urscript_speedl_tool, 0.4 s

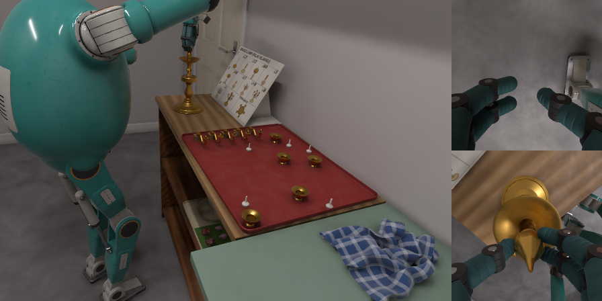R -137 213 1307, -2 100 -2, -28 -2 -96, 21, tips 0 -19 145, 12 19 146, -12 20 146. L -603 887 1284, 1 100 1, 70 0 -71, 20, tips 0 19 146, 12 -18 147, -12 -18 147. Base. Camera 1314, 4 48 88, 100 -8 0

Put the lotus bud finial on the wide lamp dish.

speedl(in_tool([0.001, 0.002, 0.001, -0.01, -0.07, 1.78]), a=5) # right
rq_move(243) # right
set_thumb([0.000, 0.012, -0.007]) # right
set_index([0.000, -0.012, -0.007]) # right
set_middle([0.000, -0.011, -0.007]) # right
speedl(in_tool([0.000, 0.000, 0.000, 0.00, 0.00, 0.00]), a=5) # left
rq_move(214) # left
set_thumb([0.000, 0.000, 0.000]) # left
set_index([0.000, 0.000, 0.000]) # left
set_middle([0.000, 0.000, 0.000]) # left
set_base([0.000, 0.000, 0.000])
